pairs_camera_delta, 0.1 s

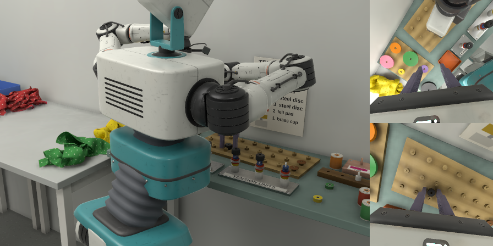R 151 77 1504, 0 95 33, 92 13 -36, 35. L -13 -53 1485, 0 95 32, 23 31 -92, 60. Base. Camera 585, 0 -95 -33

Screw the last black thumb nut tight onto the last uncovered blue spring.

R: position x=+0 y=+1 z=+0 grip=-21 | L: position x=+0 y=+0 z=+0 | base forward=+0 left=+0 turn_left=+0.0
